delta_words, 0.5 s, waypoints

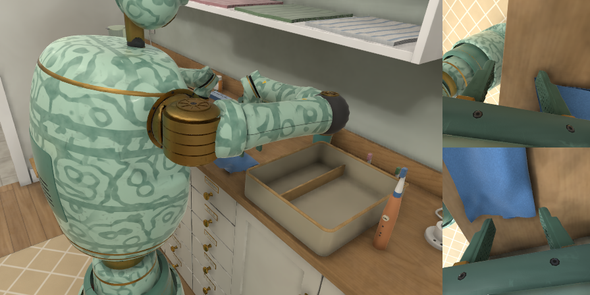R 108 536 938, 0 100 0, 83 0 55, 61. L -104 570 1086, -30 94 -18, 81 35 48, 58. Base. Camera 600, 2 49 87, 100 -3 0

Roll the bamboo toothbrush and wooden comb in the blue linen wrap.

R right 0 tipaway 0 L right 1 up 18 away 1 B500501500
